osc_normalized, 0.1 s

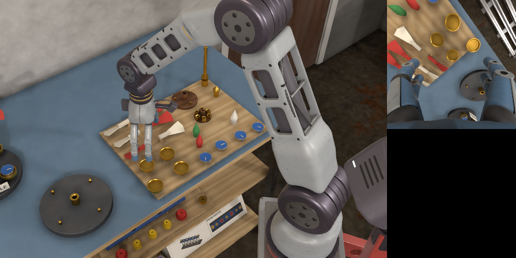R 713 -231 951, 0 0 -100, -5 100 0, 125, tips 18 -70 147, 18 70 147, -18 70 147, -18 -70 147. Camera 484 620 1906, 8 -68 -73, -99 -12 0

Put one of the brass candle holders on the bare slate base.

[0.007, 0.005, -0.097, 0.000, 0.000, 0.073, -0.70, 0.000, 0.021, 0.001, 0.000, -0.022, 0.001, 0.000, -0.022, 0.001, 0.000, 0.022, 0.001]
